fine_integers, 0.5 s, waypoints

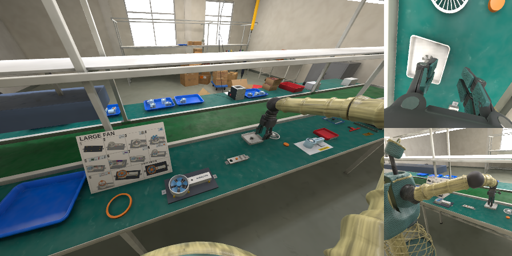R 746 -633 93, 0 0 -100, -99 -14 0, 56. Head -10 36. Camera 137 -17 657, 80 -14 -58, -18 -98 0
74580,-63277,9263,-23655,20620,48,5633,-1794,6198

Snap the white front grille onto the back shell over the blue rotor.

81960,-80122,7732,-23672,20637,-99,5632,-1772,6198
